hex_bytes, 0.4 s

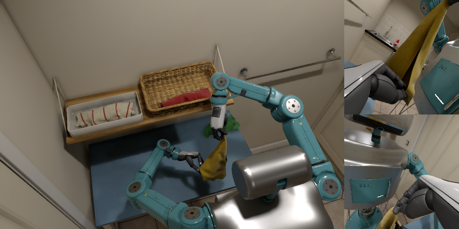R 179 882 572, 31 94 -17, -48 1 -88, 0, tips 9 49 121, 19 34 118, 2 55 129. L 101 1139 538, 48 20 -86, -87 0 -49, 0, tips 12 -44 124, 22 -47 125, 3 -48 126. Base. Camera 1386, -3 79 61, 100 3 0

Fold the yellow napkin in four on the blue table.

7EC77285F73B826A15FFF80080080080080080080080080082B8777799707677A4FFF800800800800800800800800800800800800
